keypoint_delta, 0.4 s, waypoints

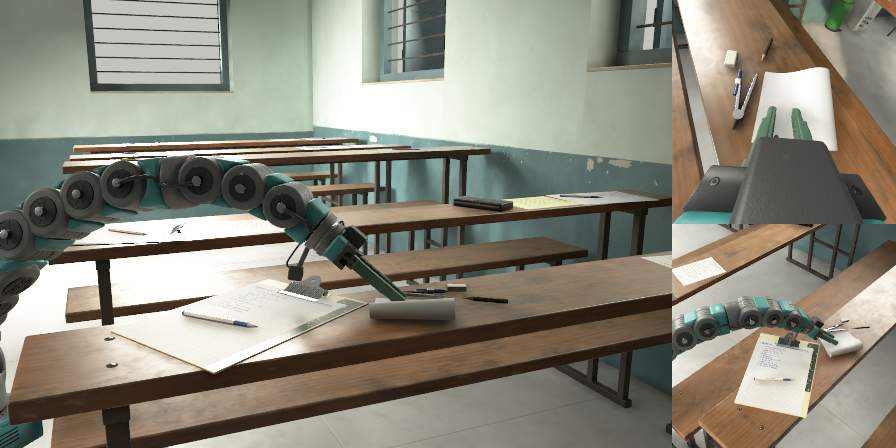R 98 315 946, 76 63 -17, -13 -11 -99, 23. Camera 602, 0 20 98, 100 1 0

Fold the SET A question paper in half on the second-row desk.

R498499485507505552493495447
